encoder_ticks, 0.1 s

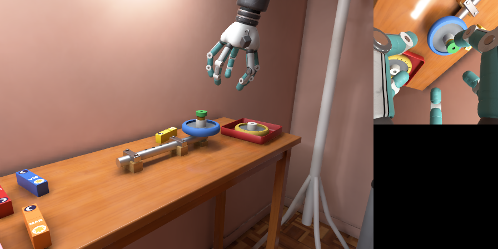R joints 0 34 114 -1 15 20, 607 1 226, 28 0 -96, 91 -33 27, 84, tips 0 -50 147, 48 -15 147, 29 40 147, -29 41 146, -47 -16 147. Torso joints 853. Camera 226 644 311, 61 -74 -29, -77 -64 1
2047,2434,3348,2037,2224,2278,84,0,-50,147,48,-15,147,29,40,147,-29,41,146,-47,-16,147,853

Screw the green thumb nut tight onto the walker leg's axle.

2048,2400,3404,2042,2177,2273,85,0,-50,147,48,-16,147,29,41,147,-30,41,146,-48,-15,147,853
